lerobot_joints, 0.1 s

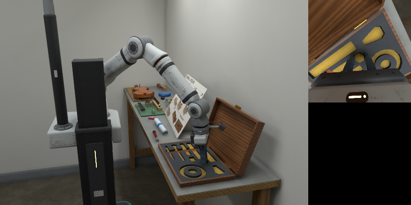R joints 137 51 84 5 39 -23, -408 -457 34, -6 -13 -99, -89 46 -1, 33. Torso joints 551. Base. Camera -1338 -74 582, 94 -17 -29, -19 -98 -1
{"j1.pos": 136.7, "j2.pos": 50.5, "j3.pos": 83.6, "j4.pos": 4.9, "j5.pos": 38.7, "j6.pos": -22.6, "grip.pos": 30, "t1.pos": 550.6, "forward.pos": 0.0, "left.pos": 0.0, "turn_left.pos": 0.0}

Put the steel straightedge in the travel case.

{"j1.pos": 136.6, "j2.pos": 49.2, "j3.pos": 83.7, "j4.pos": 4.7, "j5.pos": 39.8, "j6.pos": -22.3, "grip.pos": 30, "t1.pos": 550.7, "forward.pos": 0.0, "left.pos": 0.0, "turn_left.pos": 0.0}
